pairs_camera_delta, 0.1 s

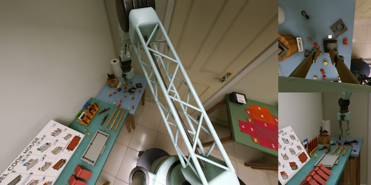R -118 -82 1094, 0 57 82, 85 43 -29, 46. Camera 944, 0 -57 -82

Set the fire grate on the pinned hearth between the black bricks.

position x=-14 y=-3 z=-8 rotation rx=-0.4 ry=+11.1 rz=+16.1 grip=+1
